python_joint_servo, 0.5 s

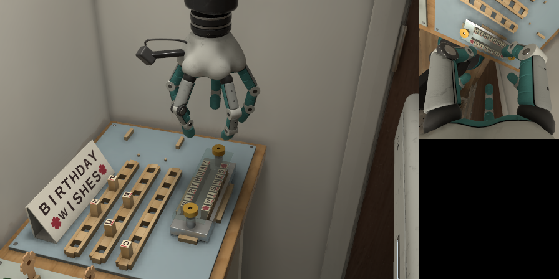R joints 27 20 125 0 35 89, 437 -189 184, 0 0 -100, -43 -90 0, 82, tips 0 -49 147, 47 -15 146, 29 40 147, -29 40 147, -47 -15 146. Torso joints 769. Base. Camera 234 445 597, 25 -78 -57, -95 -31 0
arm.servo_j([0.465, 0.352, 2.181, -0.003, 0.611, 1.557])
arm.gripper.move(0.082)
arm.move_thumb(0.000, -0.049, 0.147)
arm.move_index(0.047, -0.015, 0.146)
arm.move_middle(0.029, 0.040, 0.147)
arm.move_ring(-0.029, 0.040, 0.147)
arm.move_little(-0.047, -0.015, 0.146)
torso.move(0.769)
base.move(0.000, 0.000, 0.000)

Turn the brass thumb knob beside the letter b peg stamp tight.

arm.servo_j([0.426, 0.382, 2.204, 0.000, 0.555, 1.561])
arm.gripper.move(0.058)
arm.move_thumb(0.000, -0.035, 0.147)
arm.move_index(0.033, -0.011, 0.147)
arm.move_middle(0.021, 0.029, 0.147)
arm.move_ring(-0.020, 0.029, 0.147)
arm.move_little(-0.034, -0.012, 0.146)
base.move(0.000, 0.000, 0.001)
